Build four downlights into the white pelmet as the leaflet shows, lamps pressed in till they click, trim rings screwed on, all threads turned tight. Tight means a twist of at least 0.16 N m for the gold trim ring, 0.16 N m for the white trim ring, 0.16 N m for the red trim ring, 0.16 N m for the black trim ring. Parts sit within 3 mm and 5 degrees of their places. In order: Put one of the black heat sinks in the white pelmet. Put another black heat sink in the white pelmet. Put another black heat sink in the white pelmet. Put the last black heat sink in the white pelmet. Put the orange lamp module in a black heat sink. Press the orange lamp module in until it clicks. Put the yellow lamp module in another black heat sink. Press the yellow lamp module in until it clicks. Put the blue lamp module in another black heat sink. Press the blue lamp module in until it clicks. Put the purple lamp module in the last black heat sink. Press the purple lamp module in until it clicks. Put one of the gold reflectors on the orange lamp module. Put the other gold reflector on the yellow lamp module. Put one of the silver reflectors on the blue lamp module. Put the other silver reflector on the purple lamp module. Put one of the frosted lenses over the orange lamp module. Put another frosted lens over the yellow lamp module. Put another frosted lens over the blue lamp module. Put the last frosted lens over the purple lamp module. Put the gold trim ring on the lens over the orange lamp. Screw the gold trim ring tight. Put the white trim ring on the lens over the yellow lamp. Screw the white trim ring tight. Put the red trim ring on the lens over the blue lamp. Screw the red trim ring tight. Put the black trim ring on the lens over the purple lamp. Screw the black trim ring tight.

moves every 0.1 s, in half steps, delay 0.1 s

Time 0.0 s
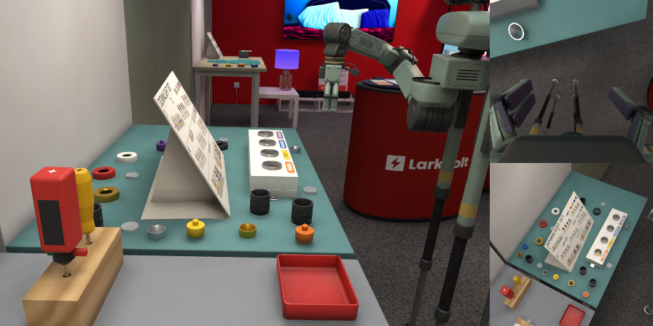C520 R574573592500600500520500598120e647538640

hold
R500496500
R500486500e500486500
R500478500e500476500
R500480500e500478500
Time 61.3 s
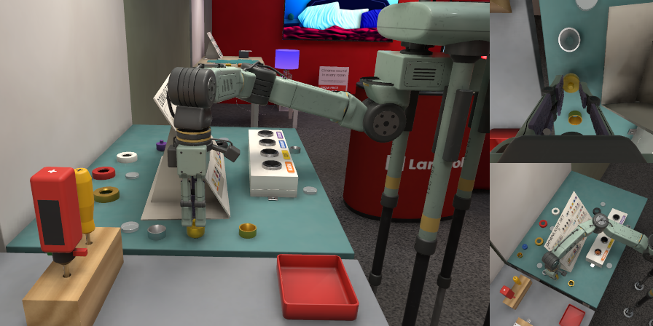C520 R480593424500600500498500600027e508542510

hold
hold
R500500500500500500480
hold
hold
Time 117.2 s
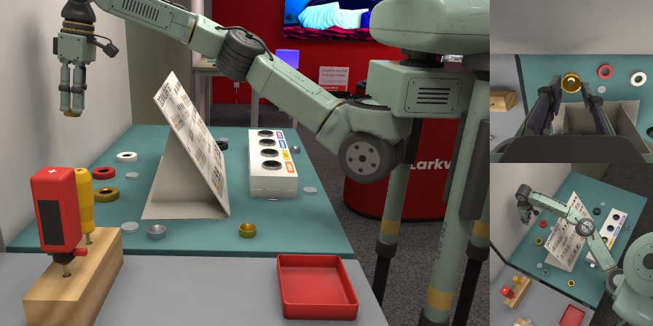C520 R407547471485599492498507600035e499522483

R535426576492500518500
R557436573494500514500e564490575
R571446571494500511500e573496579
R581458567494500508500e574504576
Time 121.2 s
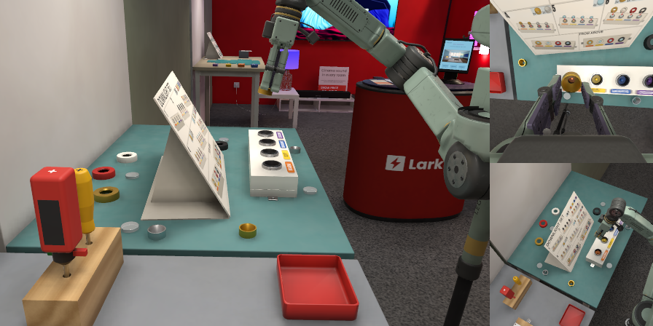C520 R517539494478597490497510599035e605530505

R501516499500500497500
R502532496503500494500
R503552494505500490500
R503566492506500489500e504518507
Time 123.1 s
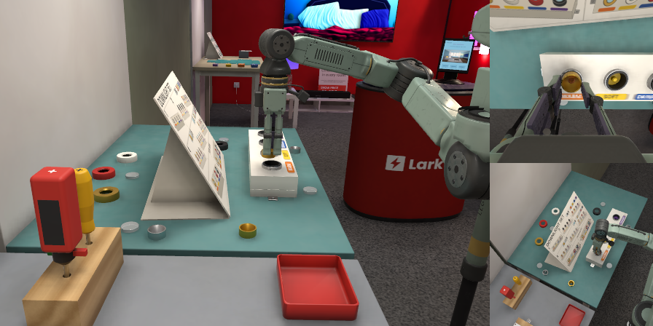C520 R520577490500600500498500600035e605538508

R514522501
R511524500
R506522500
R500518500
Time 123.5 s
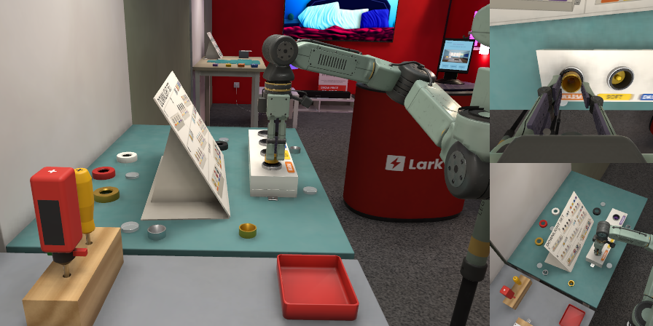C520 R522581490500600500498500600035e608540509

R499514501
R500512500
hold
hold
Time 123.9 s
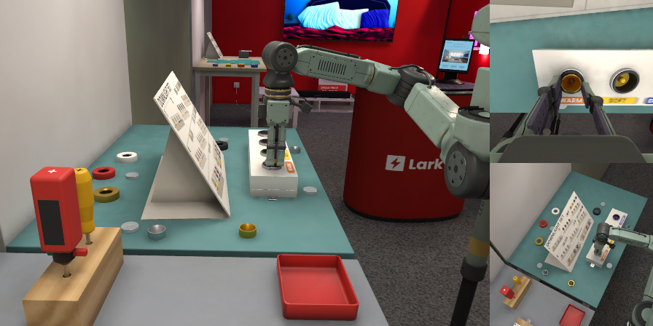C520 R522584490500600500498500600035e608542509

hold
R500500500500500500510
R500500500500500500509
hold
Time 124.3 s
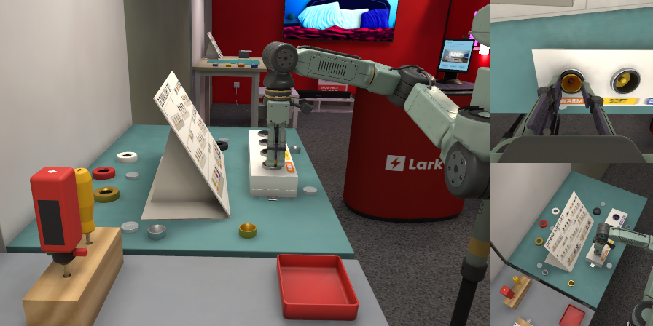C520 R522585490500600500498500600038e608542509

hold
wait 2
R497490491e496486496
R494480479
R488484454
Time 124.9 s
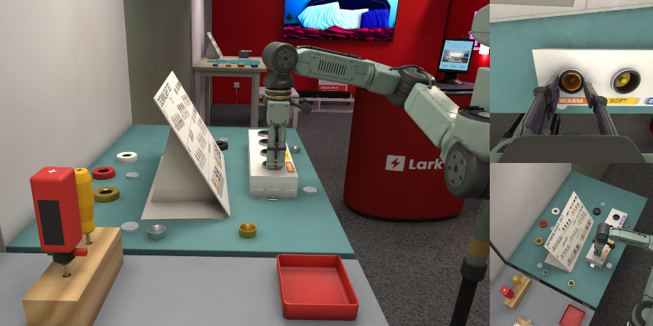C520 R522584490500600500498500600044e608541509

R483500434500500500503
R478508417e459488491
R474510404e450484487
R473510400e443486485
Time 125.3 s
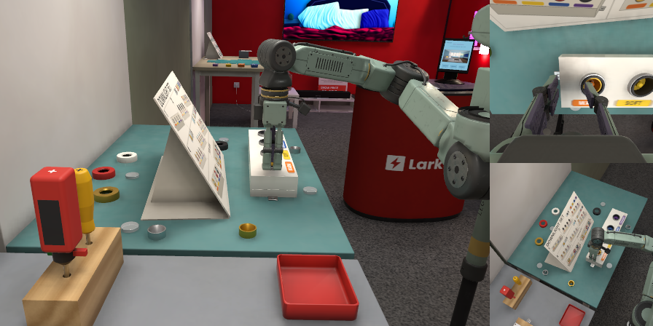C520 R519583477500600500498500600047e602538508

R474510399e437490482
R474510401e437488479
R474510399499500501503e432488473
R473510400e432490471
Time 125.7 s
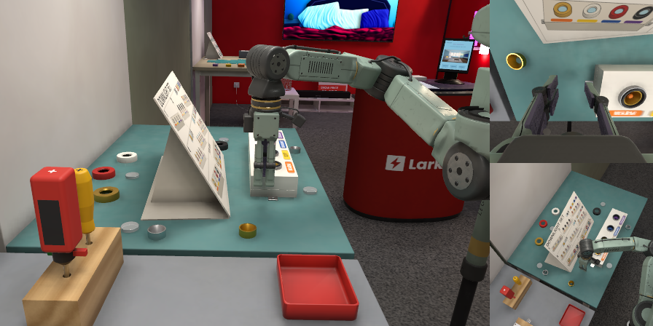C520 R513585456500600500498500600047e589535504

R474510401500500500503e430490466
R478508420e442492470
R484506439e456496476
R490504463499500501500e475498485
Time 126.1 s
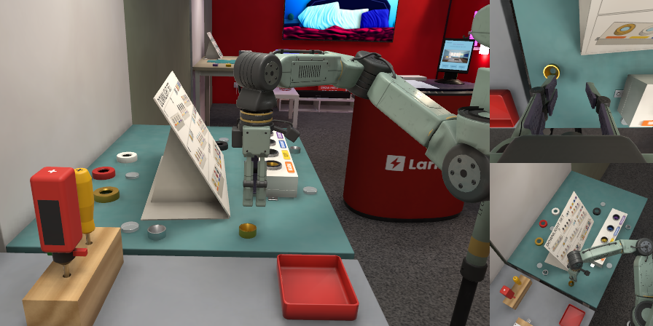C520 R508587437500600501498499600051e575533497

R495502480
R497500491
hold
hold
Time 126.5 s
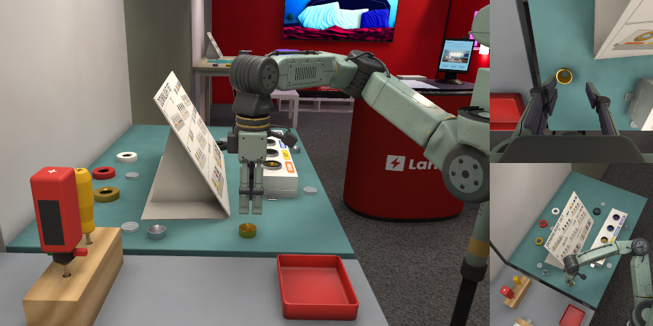C520 R507587431500600500498500600051e571533494

R500500500
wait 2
R497520491
R495538483
R495548480
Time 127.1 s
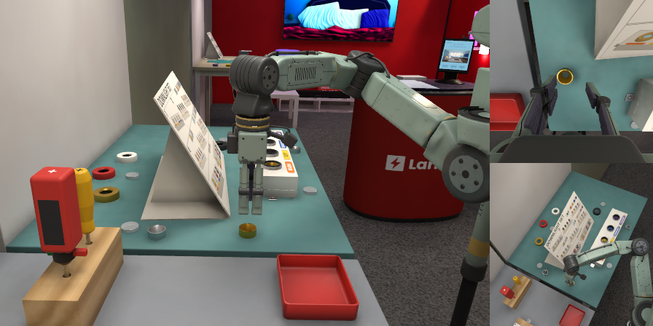C520 R506589431500600500498500600051e570533494

R496544484
R499534493
R500518497
R500506500
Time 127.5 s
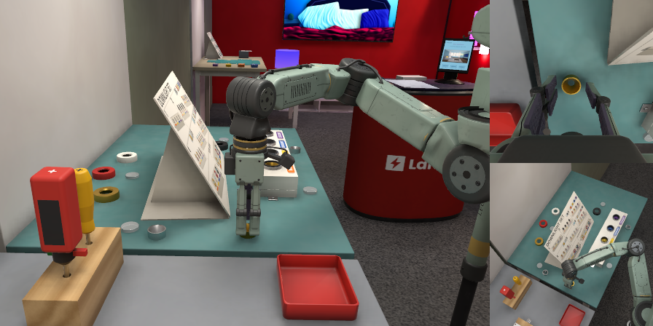C520 R506598427500600500498500600051e567537494

hold
R500500500500500500479
hold
hold
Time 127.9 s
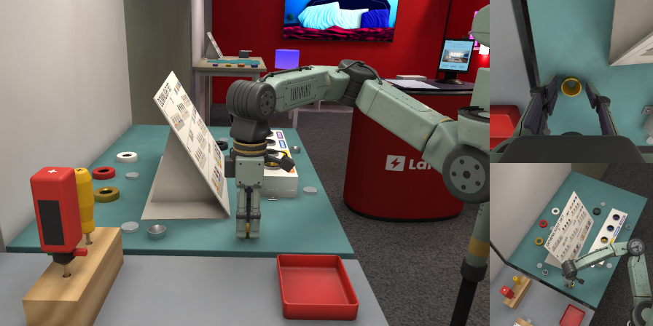C520 R506598427500600500498500600050e567538494

hold
hold
hold
hold
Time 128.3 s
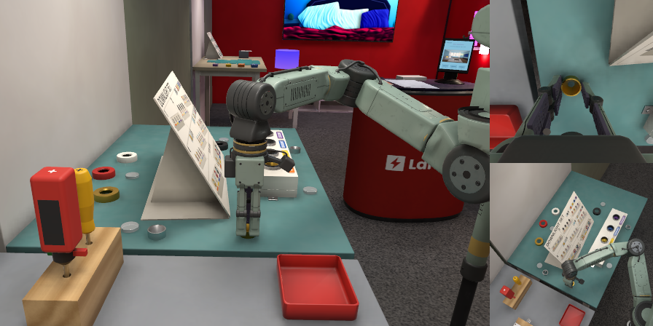C520 R506598427500600500498500600034e567538494

R500500500500500500494
hold
hold
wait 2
R500484503e506484497
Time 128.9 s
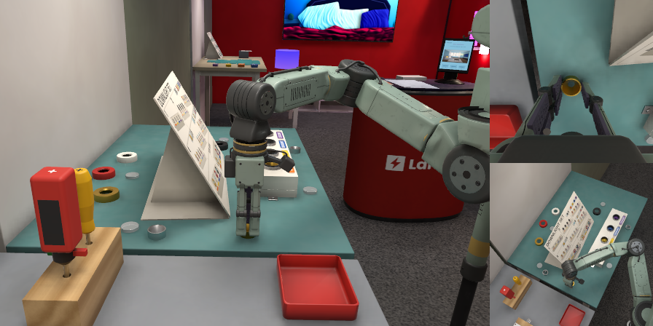C520 R506598427500600500498500600034e567538494

R500468508
R500456530
R501456554
R500456579
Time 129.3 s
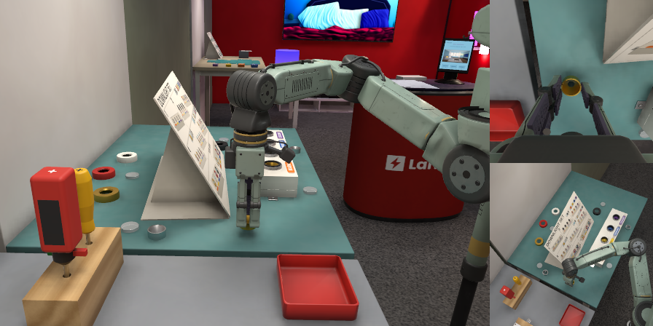C520 R506593430500600500498500600034e569535494

R502458591e550494525
R503460598e554492523
R505460599e552494520
R508466599e547498519
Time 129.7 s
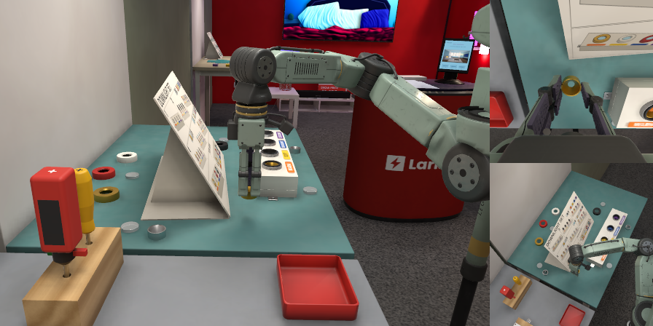C520 R506584448500600500498500600034e580534500

R509468598e546500517
R512472601e543500514
R515474601e542502513
R515478601e541502511
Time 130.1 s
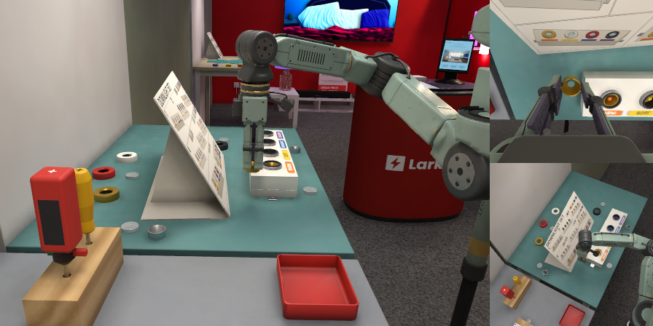C520 R508577468500600500498500600034e589534503

R516482602e536504510
R519490603e534506510
R522496603e532510511
R522506600e532516511
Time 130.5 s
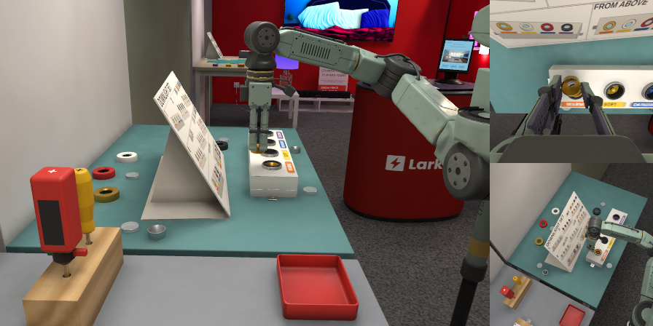C520 R511573490500600500498500600034e597535506

R523514599e528516510
R521518581e524514508
R516516561e518510505
R511512536
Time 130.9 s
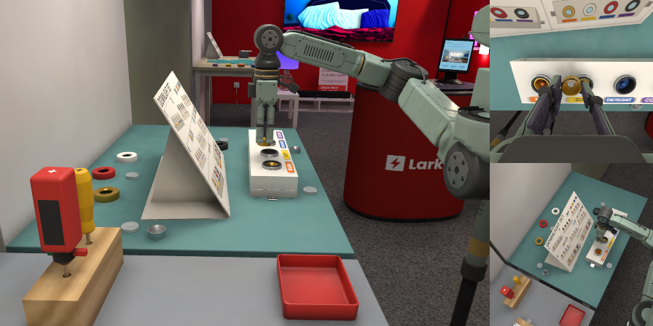C520 R516575510500600500498500600034e603538508

R506506521
R503502509
hold
hold
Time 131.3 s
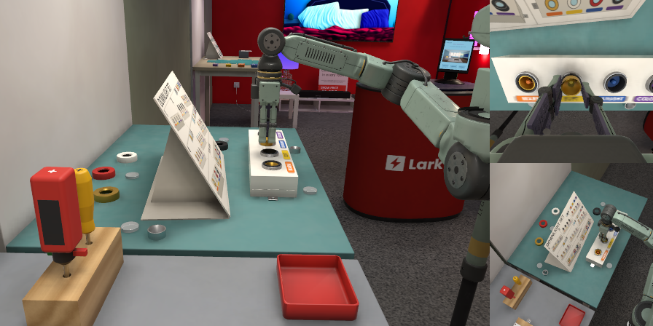C520 R517577515500600500498500600034e604539508

hold
hold
R506508500
R510516499
R513522499
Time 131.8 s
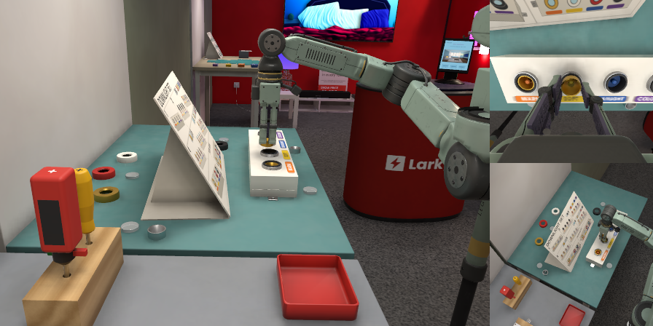C520 R518578515500600500498500600034e605540508

R508522500
R506522500
R500518500
R500514500
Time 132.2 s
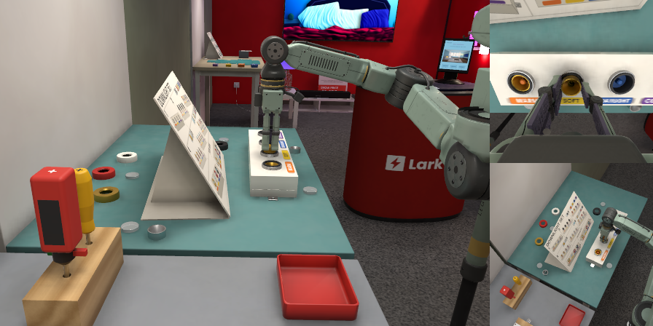C520 R520583515500600500498500600034e607542509

R500510500
R500506500
hold
hold
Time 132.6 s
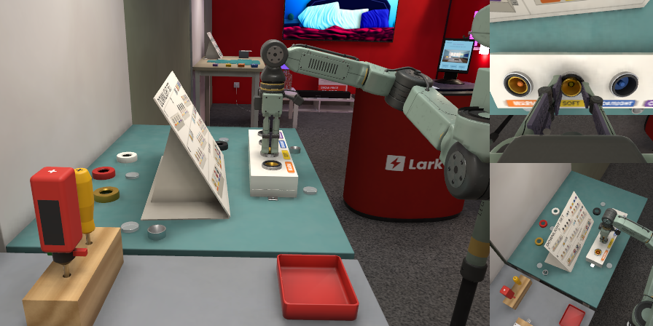C520 R520584515500600500498500600034e608544510

hold
R500500500500500500510
hold
hold
hold
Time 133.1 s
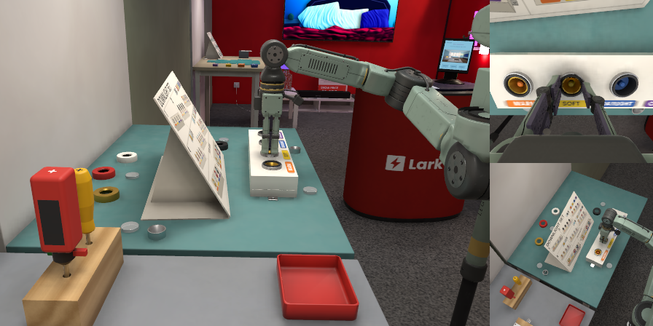C520 R519584515500600500498500600041e607544510

hold
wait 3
R498488489
R492478474e493482495
R485478451e486480494
